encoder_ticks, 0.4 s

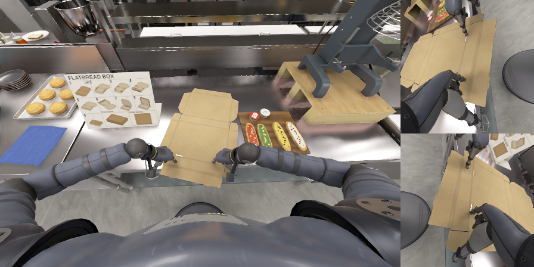R joints 28 50 -70 124 35 -64 19, 333 -137 27, -15 -20 -97, 61 75 -25, 73, tips 15 -12 123, 14 108 123, 6 44 74, -10 40 66, -21 39 60. L joints 36 51 -72 117 49 -59 -1, 365 151 28, -10 23 -97, -42 87 25, 72, tips 15 12 123, 16 -105 124, 6 -44 75, -10 -40 66, -21 -39 60. Torso joints 868. Base. Head -4 57. Camera 120 -5 676, 54 -4 -84, -7 -100 0
2372,2621,1249,3454,2445,1325,2268,73,15,-12,123,14,108,123,6,44,74,-10,40,66,-21,39,60,2455,2630,1225,3379,2606,1377,2042,72,15,12,123,16,-105,124,6,-44,75,-10,-40,66,-21,-39,60,868,0,0,2048,2002,2696

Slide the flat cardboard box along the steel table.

2365,2680,1215,3495,2479,1367,2158,70,15,-12,123,16,101,126,6,44,74,-10,40,67,-21,39,60,2400,2656,1204,3472,2522,1360,2100,71,15,12,123,16,-108,123,6,-43,75,-10,-40,66,-21,-39,60,868,0,0,2048,2002,2696
